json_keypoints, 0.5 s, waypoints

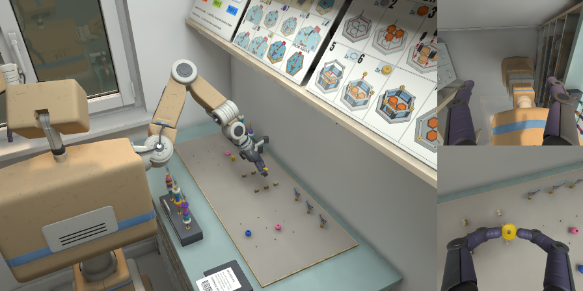R 10 -685 119, -17 -48 -86, -95 33 1, 22, tips 0 -21 130, 0 18 131. L 398 98 320, 0 0 -100, 0 -100 0, 126, tips 0 75 146, 0 -74 147. Base. Camera -953 -87 1001, 77 -32 -56, -42 -91 -5
{"right": {"points": [31.0, -626.8, 222.3, 30.4, -691.8, 119.3, -9.7, -678.0, 119.5], "thumb": [0.0, -21.2, 130.2], "index": [0.0, 17.8, 130.9]}, "left": {"points": [397.9, 97.2, 440.0, 397.7, 24.6, 319.8, 397.7, 170.7, 320.3], "thumb": [0.0, 74.6, 146.0], "index": [0.0, -74.1, 146.5]}, "base": [0.0, 0.0, 0.000]}

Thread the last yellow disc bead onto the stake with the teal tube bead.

{"right": {"points": [129.8, -641.1, 253.8, 148.5, -703.2, 150.9, 108.6, -702.4, 150.9], "thumb": [0.0, -19.8, 129.3], "index": [0.0, 16.7, 130.8]}, "left": {"points": [397.9, 97.5, 440.0, 397.5, 24.7, 319.8, 397.6, 170.8, 320.2]}}
